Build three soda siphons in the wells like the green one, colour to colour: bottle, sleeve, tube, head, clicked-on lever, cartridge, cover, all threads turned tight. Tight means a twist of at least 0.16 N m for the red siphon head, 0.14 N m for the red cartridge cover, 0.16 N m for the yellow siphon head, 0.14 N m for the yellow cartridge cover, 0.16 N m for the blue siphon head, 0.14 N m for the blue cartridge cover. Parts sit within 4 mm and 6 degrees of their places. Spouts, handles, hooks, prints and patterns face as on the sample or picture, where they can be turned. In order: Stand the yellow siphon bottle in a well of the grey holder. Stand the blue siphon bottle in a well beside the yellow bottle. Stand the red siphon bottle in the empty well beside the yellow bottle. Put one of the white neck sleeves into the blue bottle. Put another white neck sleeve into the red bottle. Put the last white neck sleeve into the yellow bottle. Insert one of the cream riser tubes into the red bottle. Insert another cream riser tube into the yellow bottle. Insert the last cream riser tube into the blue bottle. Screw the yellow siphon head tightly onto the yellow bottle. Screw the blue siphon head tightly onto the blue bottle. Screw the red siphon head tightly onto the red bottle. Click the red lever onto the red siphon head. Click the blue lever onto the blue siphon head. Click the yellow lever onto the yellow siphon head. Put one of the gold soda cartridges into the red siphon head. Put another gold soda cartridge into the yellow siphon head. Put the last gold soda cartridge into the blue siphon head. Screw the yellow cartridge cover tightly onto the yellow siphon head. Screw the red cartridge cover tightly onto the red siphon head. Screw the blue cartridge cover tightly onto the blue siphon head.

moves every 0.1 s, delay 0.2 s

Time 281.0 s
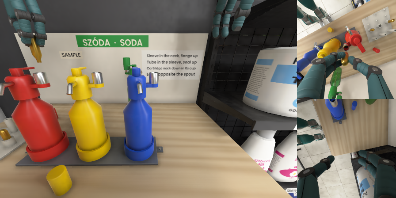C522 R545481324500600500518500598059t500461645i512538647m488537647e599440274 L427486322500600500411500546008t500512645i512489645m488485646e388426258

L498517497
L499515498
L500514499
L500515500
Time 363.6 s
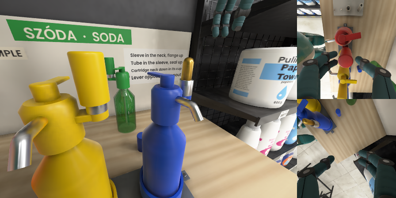C522 R545481324500600500518500598059t500461645i512538647m488537647e599440274 L445496271500600500443500582043t500531646i512470647m488471646e376428243

L500500499500449501500t500495500i500505500m500503501
L499500499500453500500i500506500m500509501e502496497
L499500500500460500500t500494500i500506500m500504501
L500500500500476500500t500494500i500506500m500506500
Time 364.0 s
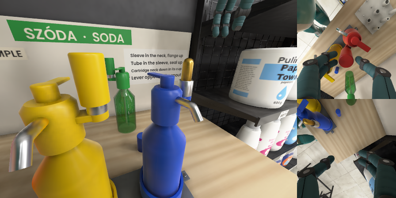C522 R545481324500600500518500598059t500461645i512538647m488537647e599440274 L445496270500600500405500531039t500528646i512472647m488472647e376426242

Lt500497499i500503499m500503499
Lt500489496i500509497m500510497
Lt500481492i500515495m500516495
Lt500477490i500518494m500518494
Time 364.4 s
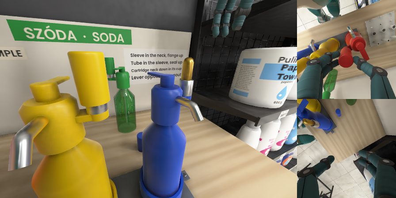C522 R545481324500600500518500598059t500461645i512538647m488537647e599440274 L444496270500600500400500502027t500523645i512478646m488479646e377425241

Lt500480492i500515495m500515495
Lt500484495i500512497m500511497
Lt500485495
hold
Lt500486495i500511496
Lt500487496i500511497m500510497
Li500510497m500509497
L500501499500509500500
L500502500500527500500t500488496i500509497
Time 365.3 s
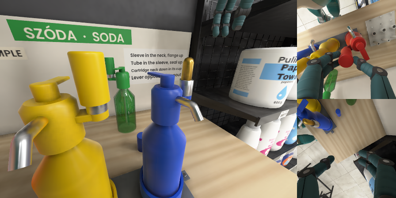C522 R545481324500600500518500598059t500461645i512538647m488537647e599440274 L444496270500600500400500502026t500523645i512478646m488480646e376425241

L500503500500542500500
L500503500500549500500t500487495i500511497m500510497e499503502
L500503500500552500500t500484494i500512496m500511496
L500502500500554500500t500482493i500514495m500513495
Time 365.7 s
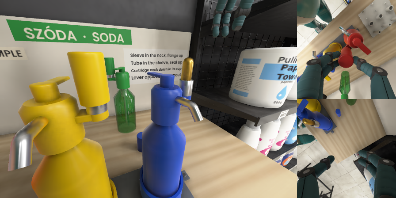C522 R545481324500600500518500598059t500461645i512538647m488537647e599440274 L445496270500600500415500553026t500522645i512478646m488480646e376426242

L500502500500554500500t500481493i500515495m500514495
L500502500500553500500e500501501
L500502500500553500500t500480492i500516495m500515495
L499502501500554500500
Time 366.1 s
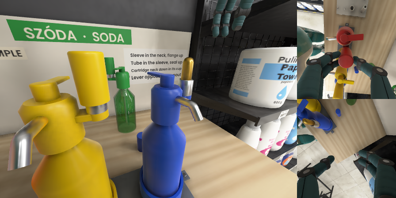C522 R545481324500600500518500598059t500461645i512538647m488537647e599440274 L445496270500600500487500599025t500522645i512478646m488480646e376428243

L499502501500554500500
L500502500500553500500
L500502500500553500500e501502501
L500502500500554500500
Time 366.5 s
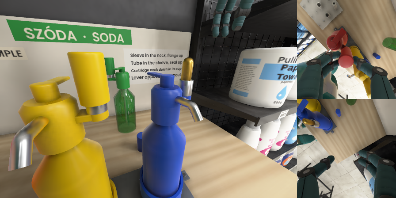C522 R545481324500600500518500598059t500461645i512538647m488537647e599440274 L445496270500600500561500579025t500522645i512478646m488480646e375430244

L500502500500554500500
L499502500500554500500
L499502500500554500500
L499502499500554500500e499503501
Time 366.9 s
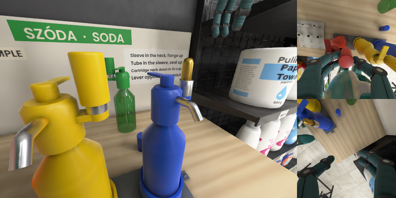C522 R545481324500600500518500598059t500461645i512538647m488537647e599440274 L445496270500600500598500522025t500522645i512478646m488480646e375431245

L500502499499554500500
L500502500499553500500
L499502500500553500500e499504501
L499502500500553500500
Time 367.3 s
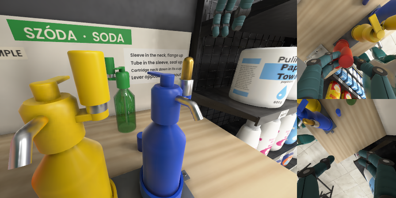C522 R545481324500600500518500598059t500461645i512538647m488537647e599440274 L445496270500600500584500446025t500522645i512478646m488480646e375433246

L499502500499554500500
L499502500499554500500e499503501
L499502500500554499500
L499502500500554499500
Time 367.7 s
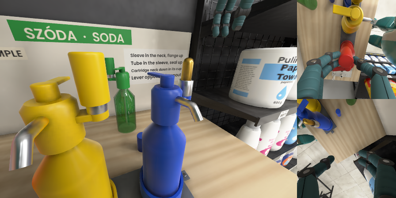C522 R545481324500600500518500598059t500461645i512538647m488537647e599440274 L445496270499600500522500402025t500522645i512478646m488480646e374434246

L499502500499554500500
L500502501499554500500e499503502
L500502501500550500500
L500502500500546500500
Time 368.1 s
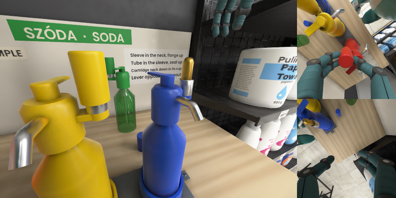C522 R545481324500600500518500598059t500461645i512538647m488537647e599440274 L445496270500600500446500416025t500522645i512478646m488480646e374436246

L499502500500533500500
L499502501500516500500
hold
hold
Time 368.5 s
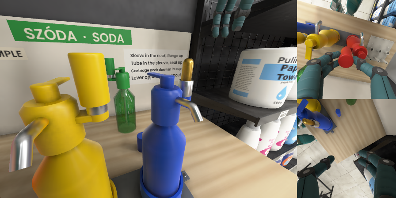C522 R545481324500600500518500598059t500461645i512538647m488537647e598440274 L445497270501600501413501450025t500522645i512478646m488480646e373438246

L500500500t500485495i500512497m500511497
L500499500t500495499i500504499m500504499
Lt500501500i500499500m500499500
L499500500500497501500t500502500i500498500m500498500
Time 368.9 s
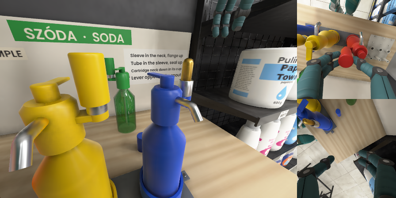C522 R545481324500600500518500598059t500461645i512538647m488537647e599440274 L445497270500600500413501451026t500522645i512478646m488479646e373438247

L500500500500482501500t500503500i500497500m500497500
L500500500500465500500t500504500i500496500m500497500e501495498
L500500500500454500500t500506500i500495500m500494500
L500500500500449500500m500494500
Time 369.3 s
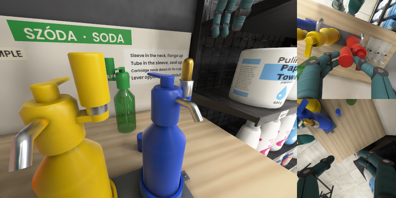C522 R545481324500600500518500598059t500461645i512538647m488537647e599440274 L445497270500600500428500430033t500526645i512474647m488476646e374437247

L501500500500447500500
L501499500500447500500e501494498
L501500500500447500500t500501500i500499500
L500500500501447500500
